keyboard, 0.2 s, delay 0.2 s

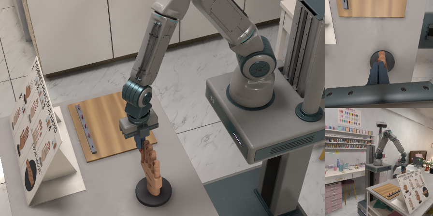R -88 1293 1120, 0 100 0, 90 0 43, 1. Base. Camera 1470, -1 71 70, 100 1 0

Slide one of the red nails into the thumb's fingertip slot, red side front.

-
